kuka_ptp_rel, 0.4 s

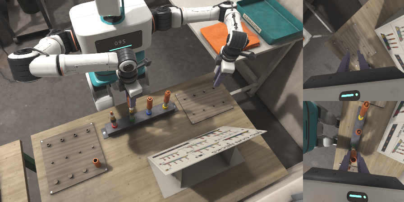R joints 123 19 -100 105 -59 84 -17, 365 -32 201, 0 0 -100, 99 13 0, 25. L joints 103 78 -85 110 100 -106 -85, 380 395 168, 0 0 -100, 87 -48 0, 29. Torso joints 353. Base. Camera 831 -149 991, -47 22 -85, 37 93 3

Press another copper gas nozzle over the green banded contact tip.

R: PTP_REL {A1 -1.51, A2 -0.14, A3 -2.51, A4 2.06, A5 -2.26, A6 -3.41, A7 0.91}
R: GRIP(0.0)
L: PTP_REL {A1 -0.12, A2 0.05, A3 -0.08, A4 0.08, A5 -0.09, A6 0.18, A7 0.00}
SET_torso({t1 1.2})
